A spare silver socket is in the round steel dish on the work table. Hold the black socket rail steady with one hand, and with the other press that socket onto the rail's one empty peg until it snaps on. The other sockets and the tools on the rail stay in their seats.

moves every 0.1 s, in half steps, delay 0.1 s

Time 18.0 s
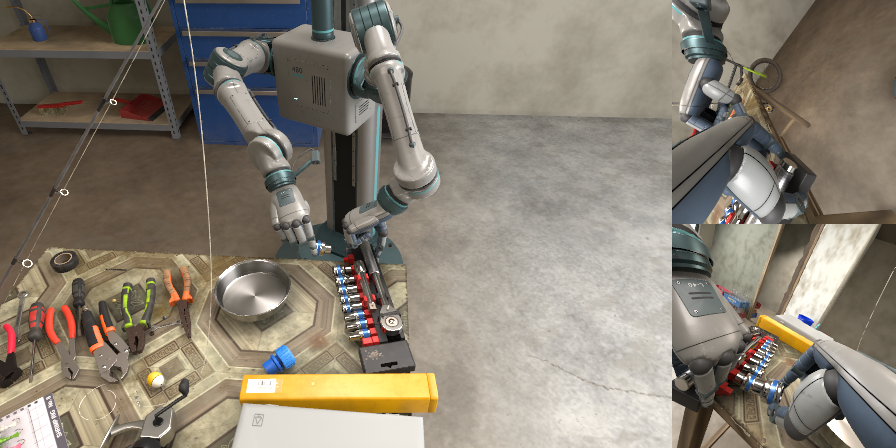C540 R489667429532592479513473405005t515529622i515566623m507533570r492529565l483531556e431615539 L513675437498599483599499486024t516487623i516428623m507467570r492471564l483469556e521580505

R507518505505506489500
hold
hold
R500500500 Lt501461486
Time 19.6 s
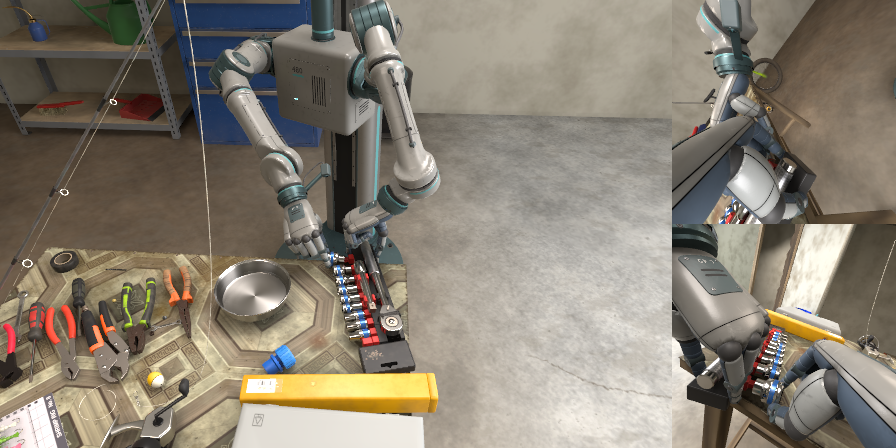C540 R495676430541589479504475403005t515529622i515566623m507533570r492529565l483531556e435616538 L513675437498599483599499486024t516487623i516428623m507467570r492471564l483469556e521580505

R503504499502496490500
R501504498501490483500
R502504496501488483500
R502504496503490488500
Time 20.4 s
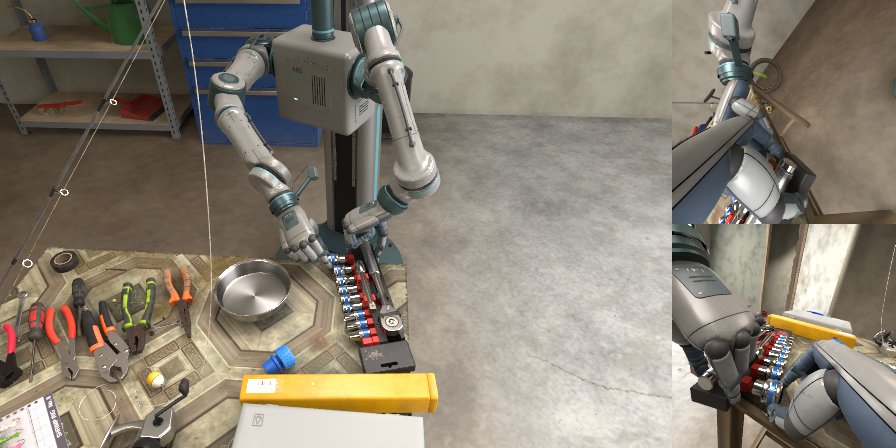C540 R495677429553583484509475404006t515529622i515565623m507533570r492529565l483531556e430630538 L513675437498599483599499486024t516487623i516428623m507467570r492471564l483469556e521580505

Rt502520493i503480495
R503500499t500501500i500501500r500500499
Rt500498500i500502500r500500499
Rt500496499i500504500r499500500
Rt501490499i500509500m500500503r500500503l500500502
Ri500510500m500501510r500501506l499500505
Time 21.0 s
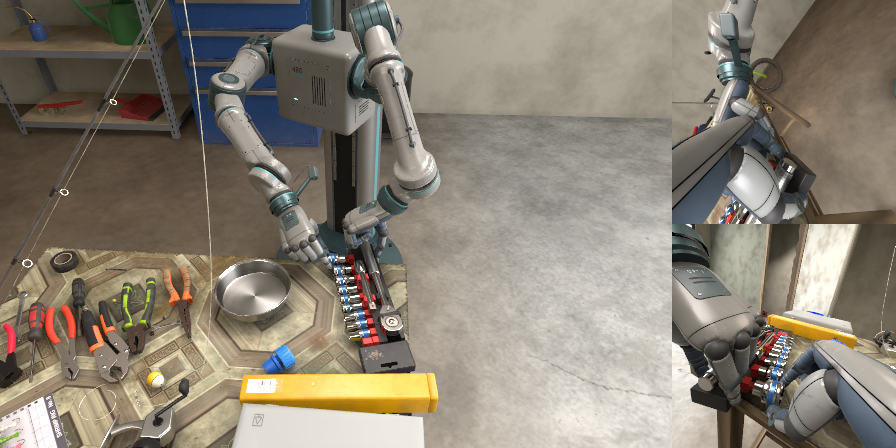C540 R496677429553583484509475404010t515525622i515568623m507533570r492529565l483531556e430630537 L513675437498599483599499486024t516487623i516428623m507467570r492471564l483469556e521580505

R500500500t500495500i500511500m500501507r500501505l499500510
R496500498t499500501i500507500m499502510l500500506
R486500496500500506500t500502501m499502507r499501504l500501504 Lt500461486
R479500498499502513500t500502500i500499500m499502507l500501502
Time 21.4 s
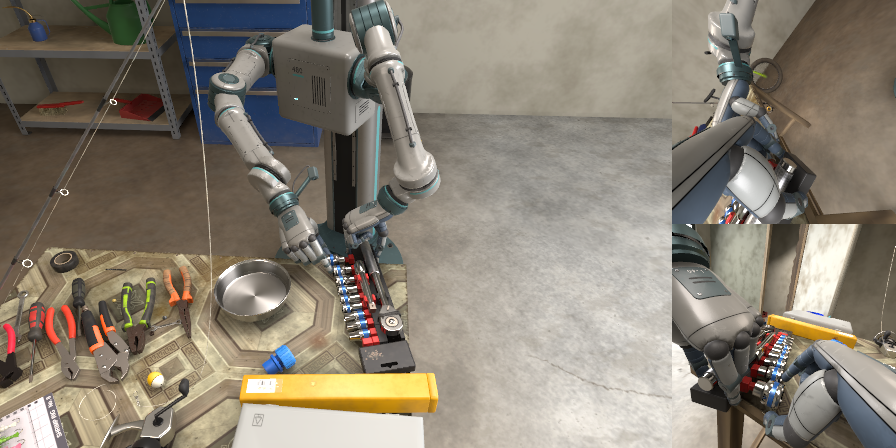C540 R495677429553583484510475404023t515519622i515579623m507534580r492530571l482531564e430630537 L513675437498599483599499486024t516487623i516428623m507467570r492471564l483469556e521580505

R479498498499504519500t500502500i500495500m500501503r499501503l500501502
R483500499500506522500m500501503r500501503l500501503
R489500500500504515500m500501502r500501503
R496500498i500498500r500501503l500501502
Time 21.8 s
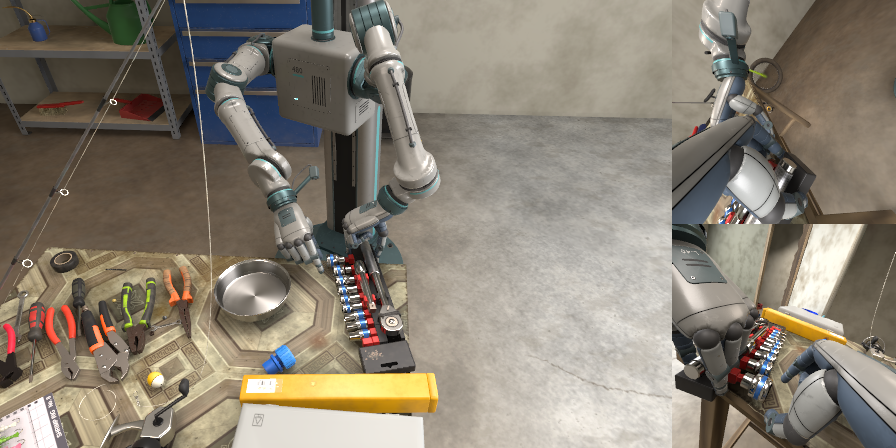C540 R491677429540590482510476403020t515521622i515575623m506535586r491531575l482532566e430624538 L513675437498599483599499486024t516487623i516428623m507467570r492471564l483469556e521580505

Rl500501502
Rl500500503
Rt507506500i505495500
Rt507512500i505493500
Rt508516500
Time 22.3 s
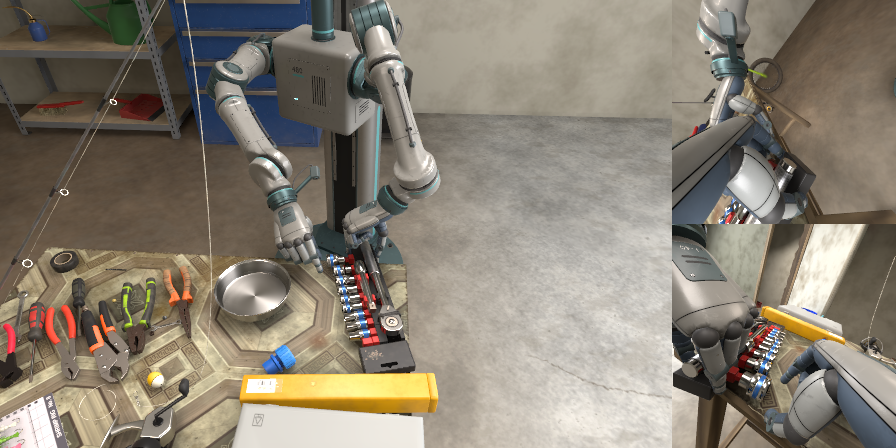C540 R490677429539590482510476403018t516521622i516573623m506536587r491532578l482532570e431623538 L513675437498599483599499486024t516487623i516428623m507467570r492471564l483469556e521580505

Rt504513500i502493500
Rt501504500i501493500
Rt499499500i500493499
Rt499497500i500497500
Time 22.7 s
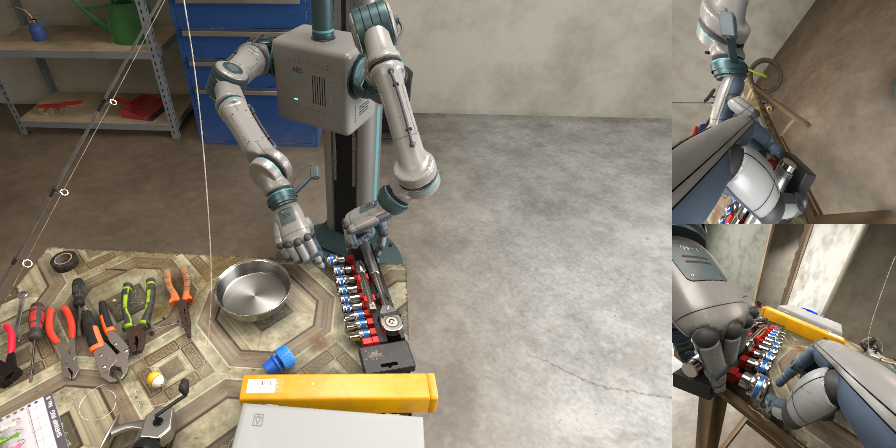C540 R490677429539590482510476403000t523536622i521565623m506536587r491532578l482532570e431623538 L513675437498599483599499486024t516487623i516428623m507467570r492471564l483469556e521580505

Rt499497500
hold
hold
hold
R502502501500498500500
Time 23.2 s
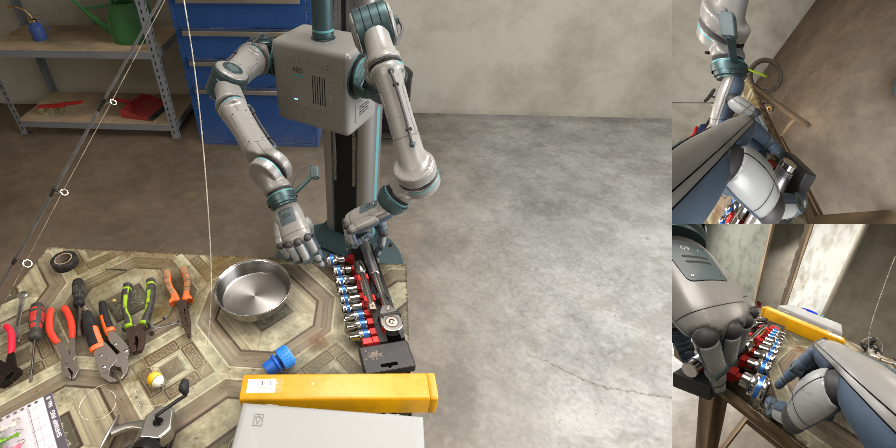C540 R490677429539590482510476403001t522533622i521562623m506536587r491532578l482532570e431623538 L513675437498599483599499486024t516487623i516428623m507467570r492471564l483469556e521580505

R504502500498492499500
R504502500498490499500
R504502500
R506502500
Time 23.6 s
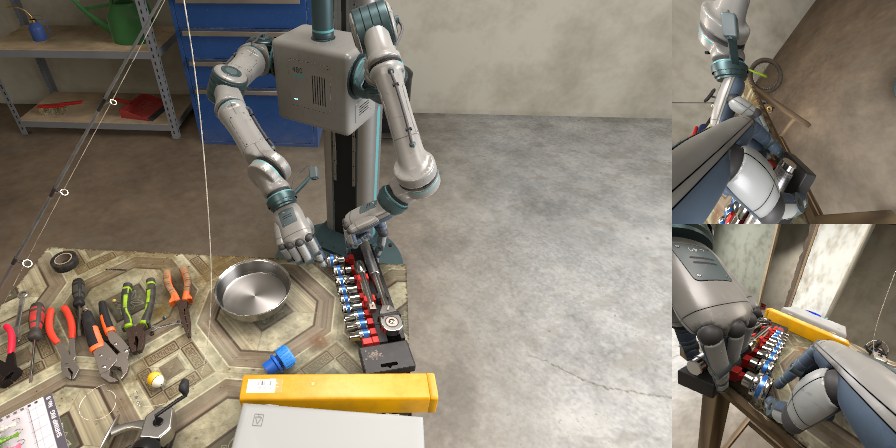C540 R491677429540590483514475404001t522533622i521562623m506536587r491532578l482532570e430626538 L513675437498599483599499486024t516487623i516428623m507467570r492471564l483469556e521580505

R507500499500498500500
R507500499500496500500
R507502499500494500500t501500500
R510502498500494500500i501499500
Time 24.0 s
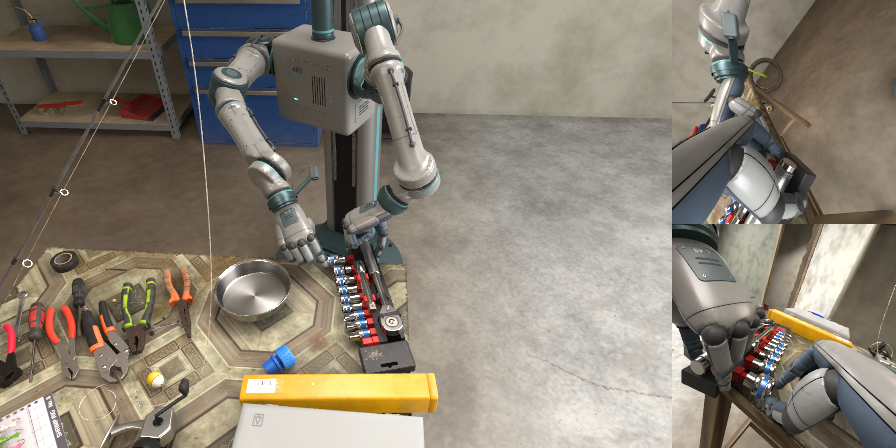C540 R492677429540590484516475405001t521533622i521561623m506536587r491532578l482532570e431627537 L513676437498599483599499486024t516487623i516428623m507467570r492471564l483469556e521580505

R510500498501494498500t502500500
R511502500501496498500t503500500
R513502501t504501500
R513502501 L495500496
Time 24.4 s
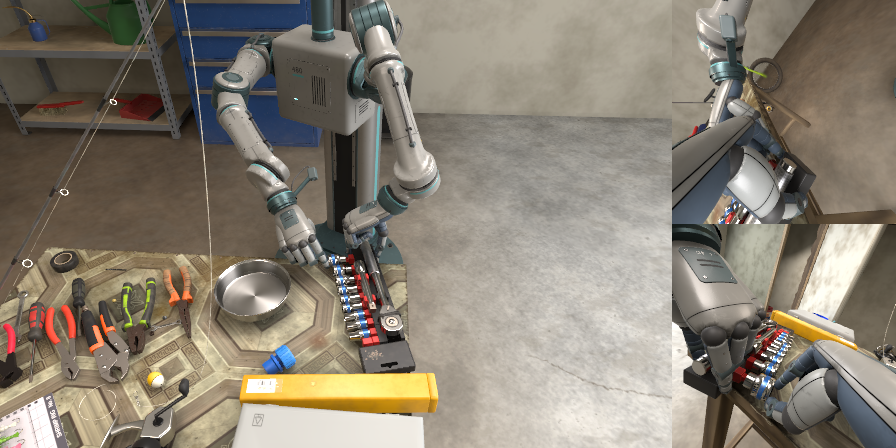C540 R492677428541590485519475405001t521533622i521561622m506536587r491532578l482532570e432629537 L513676437499599483599499486024t516487623i516428623m507467570r492471564l483469556e521580505

R514502502500500500500 L493500497
R516502503500502500500 L491502496
R518502503t502500499i500502500 L489502495
R518502503501502498500t503501499 L487500495
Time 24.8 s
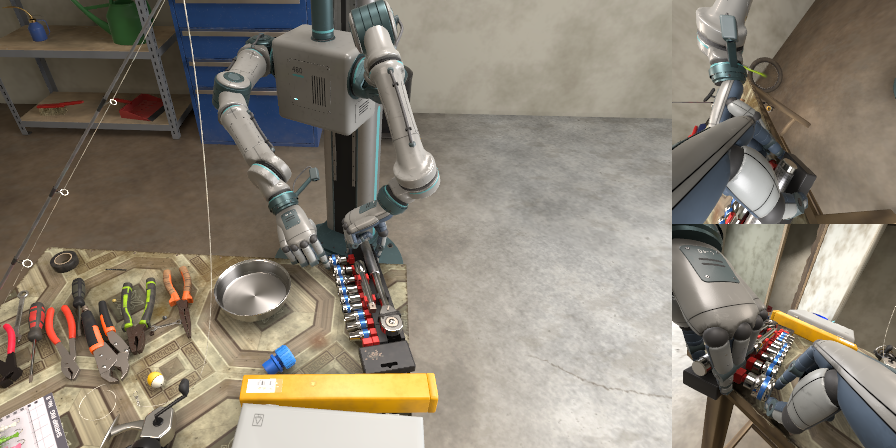C540 R493677428541590484519475405001t521533623i521560622m506536587r491532578l482532570e433629537 L513676437499599483599499487025t516487623i516428623m507467570r492471564l483469556e521580505

R521502502501502498500t506501499i500503500 L484500496
R520502504501502498500t509501500i500503501 L484502496
R520502504501502498500t510502500 L484502496t499459485i505537487
R520504504t510502501i502501500 L483502495
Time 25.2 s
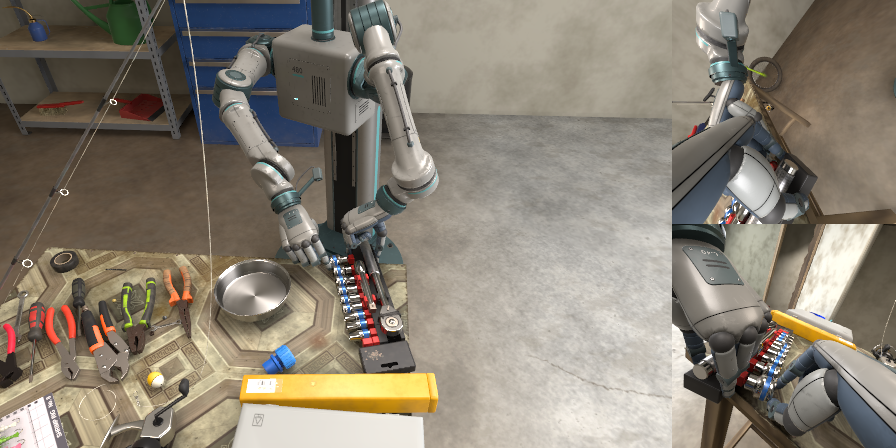C540 R494677428540590484516475405002t518532622i520563623m506536587r491532578l482532570e434627537 L513675437499599483599499487025t516489623i516430623m507467570r492471564l483469556e521580505

R522504505501500498500t504501500i501498500 L483502495
R526504505501500498500t507501500i502496500 L482502497t503458486i506538486
Rt509502499i502493499 L480502496
R528504505t513502498i502491498 L480502496
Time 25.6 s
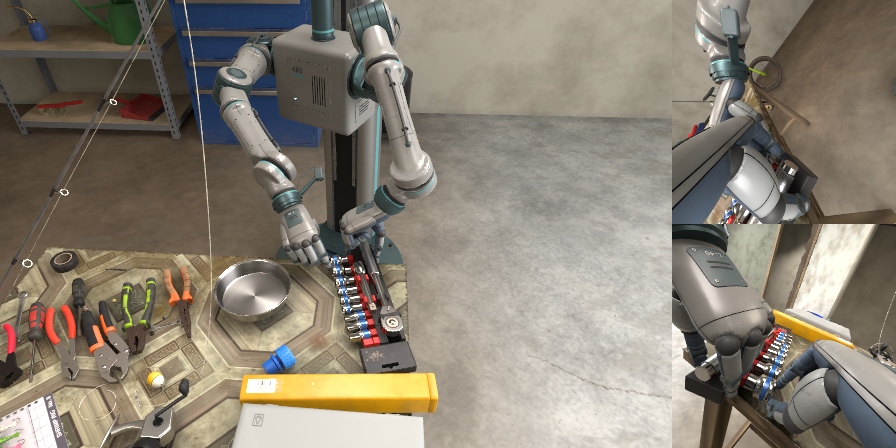C540 R494677428540590482515475404002t518532623i520562623m506536587r491532578l482532570e434626537 L512675436500599483599498487026t517490623i516431623m507467570r492471564l483469556e520580505

R499502502501498498500t513503498 L503502499501500503500
Rt512504497i502495499
Rt511505498i501500500 L500502500
R508500501500500500500t507504498i500506501 Lt502459486i507537485
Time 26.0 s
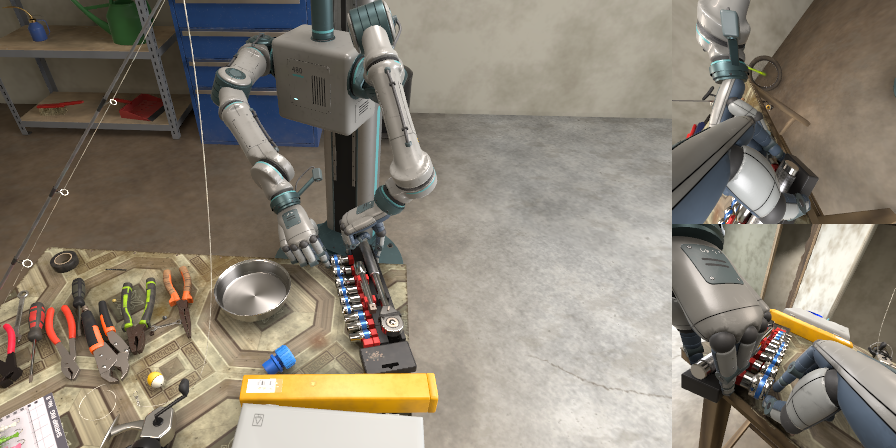C540 R493677428540590483515475404000t524533622i522554621m506536587r491532578l482532570e433627537 L512675436500599484599498487026t517490624i515432623m507467570r492471564l483469556e520580505

Rt504503500i498506502
Rt502501501i498504501
R499496502501500498500t489488501i494510501 L498502499498502504500t501478496i503520495r500500499
R486490503t488473499i495522501 Lt500501500i500501500r500500501
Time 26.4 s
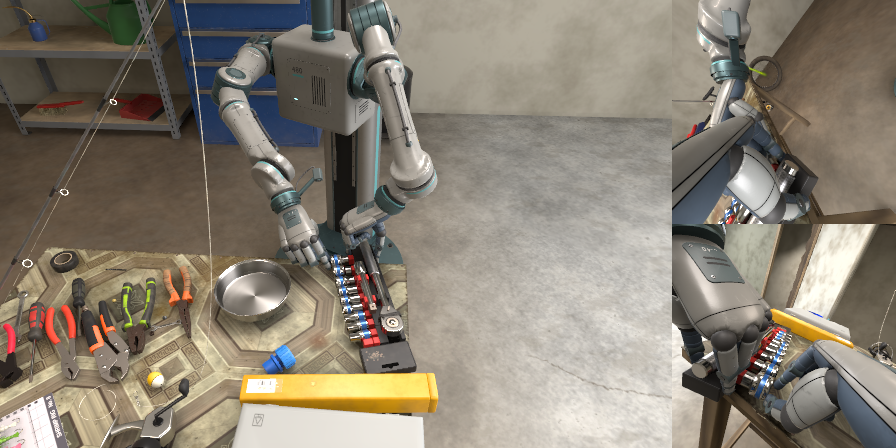C540 R493677428540590483515475404000t524534622i521560622m506536587r491532578l482532570e433626537 L512675436500599484599498487026t517490623i515431623m507467570r492471564l483469556e521580505

R476476505t488458496i496531499 L498502499500502504500t500503500i500498500r499500500
R479452513t497475498i498524498 Lt500505499i500497500r500500499
R488440519t502490499 Lt499506499i500489500m500500503r500500503l500500502
R491436520t504503501i499504499 Lt498514497i500477498m500499510l500501506
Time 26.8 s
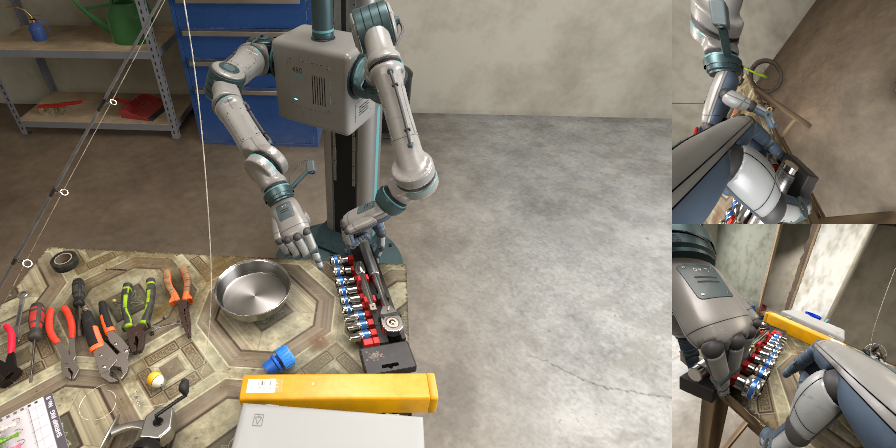C540 R490671430540590483515475404049t511499621i516589622m506536587r491532578l482532570e429621538 L512676436498599483599500486031t518493623i515429623m507467570r492471565l483469556e522580505

R495446517t502503501 L501488503t498512498i500477497m500499507r499499510l499500510
R497460512 L500466506t499505499i501485498m500498511l500500506
R499476508 L502442512t499499501m500497508l500498508
L503426514t499497501m500498507r500499503l500499506e499468539
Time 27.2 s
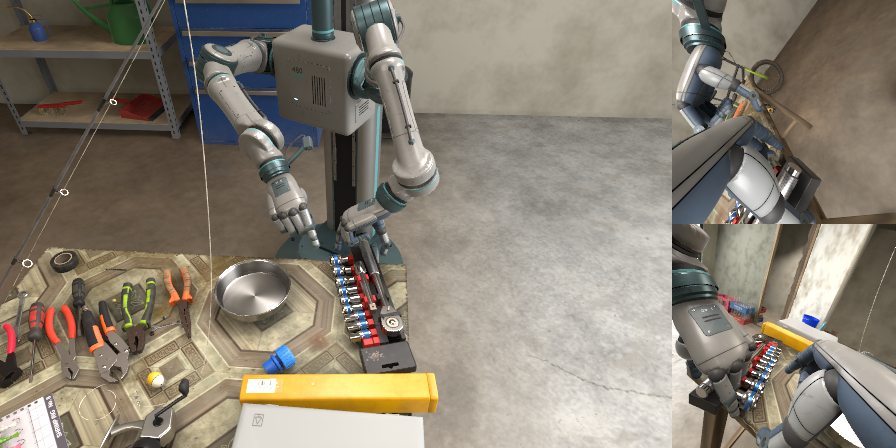C540 R488660433540590483515475404048t515502622i515593621m506536587r491532578l482532570e425612541 L512672437497599483599500486055t516506621i515405621m507466579r492471573l482469564e522578507

Re494510498 L502430512m500498504r500499503l500499502
L501444509r500499502l500499502
L500466504l500499502
hold
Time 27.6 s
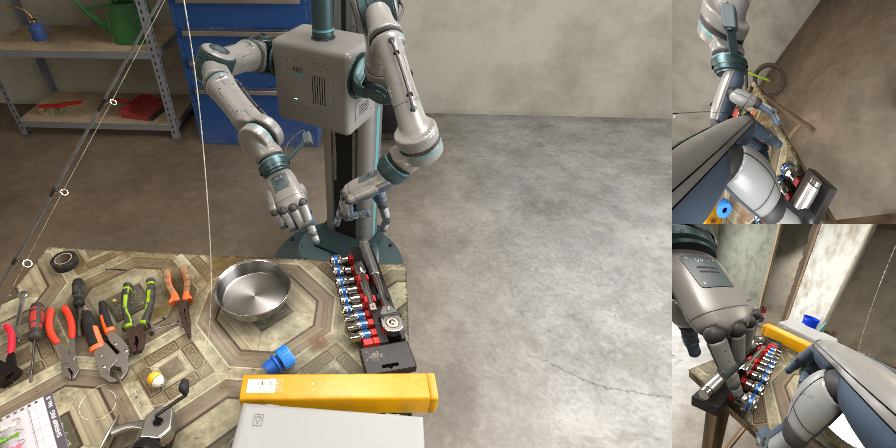C540 R488658434541590483515475404048t515502622i515593621m506536587r491532578l482532570e424613541 L512658439497599483599500486054t515503622i516404621m507464586r491469577l482468568e522572514

L500498500
R498500499
Ll500500501
hold
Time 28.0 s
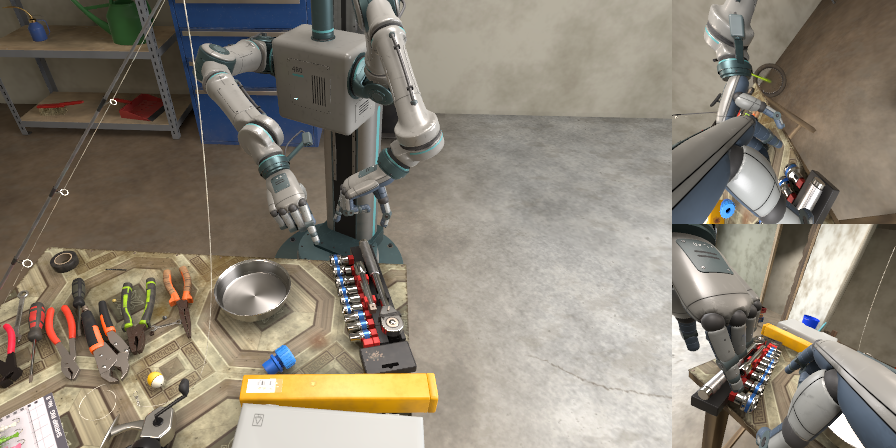C540 R488659434540590483515475404048t515502622i515593621m506536587r491532578l482532570e424613541 L513656440497599483599500486054t515503622i516404621m507464586r491469578l482468570e523571515

hold
hold
hold
hold
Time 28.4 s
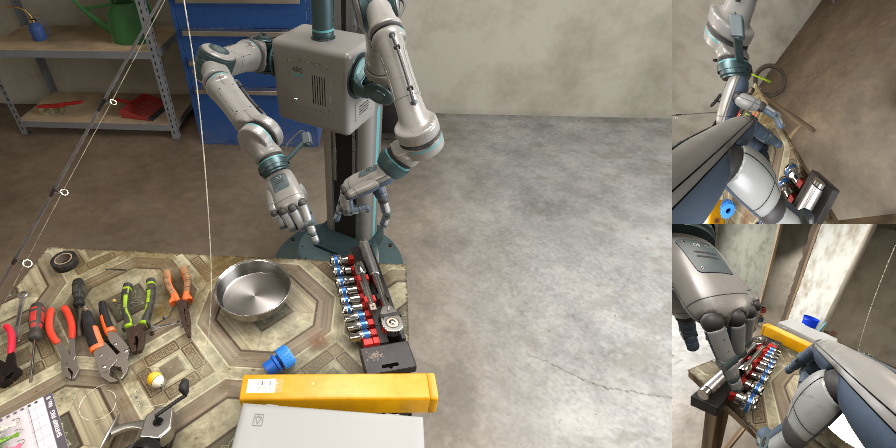C540 R488658434540590483515475404048t515502622i515593621m506536587r491532578l482532570e424613541 L513656440497599483599500486054t515503622i516404621m507464586r491469578l482468570e523571515

hold
hold
hold
hold
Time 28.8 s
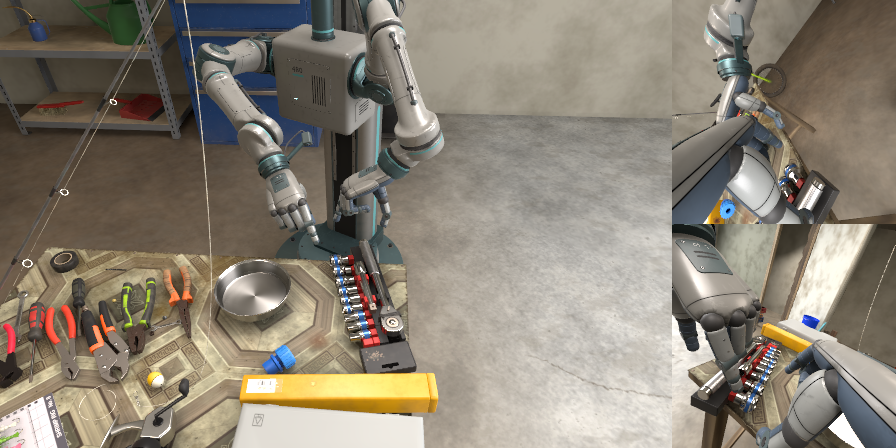C540 R488658434540590483515475404048t515502622i515593621m506536587r491532578l482532570e424613541 L513656440497599483599500486054t515503622i516404621m507464586r491469578l482468570e523571515

done
